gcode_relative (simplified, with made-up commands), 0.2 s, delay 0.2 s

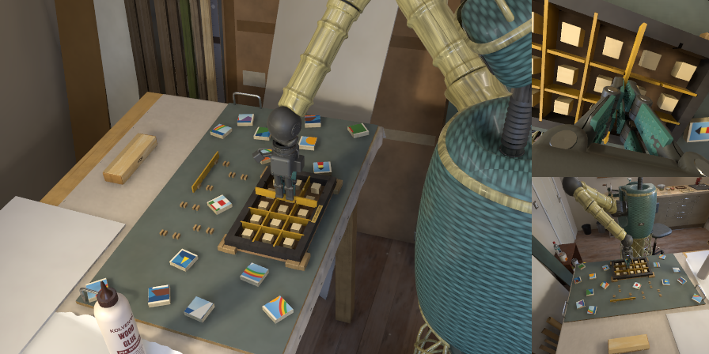R 584 -189 995, 4 0 -100, 2 -100 0, 3. Base. Camera 86 961 2073, 34 -70 -63, -92 -38 -8

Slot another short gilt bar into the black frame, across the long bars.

G91 G1 X-1.9 Y0.8 Z-0.2 A0.0 B0.0 C0.0 S0.0
